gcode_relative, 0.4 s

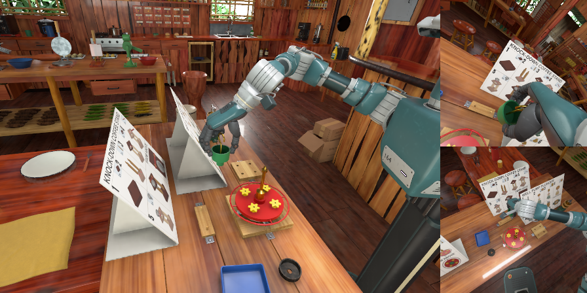R 606 31 247, 0 1 -100, 98 20 1, 46, tips 15 14 124, 24 75 126, 6 75 125, -10 43 56, -22 42 51. Base. Camera 587 576 593, 3 -85 -52, -100 -6 4

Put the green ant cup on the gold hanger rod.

G91 G1 X-66.1 Y-5.6 Z24.6 A0.0 B-0.4 C15.5 S31.1
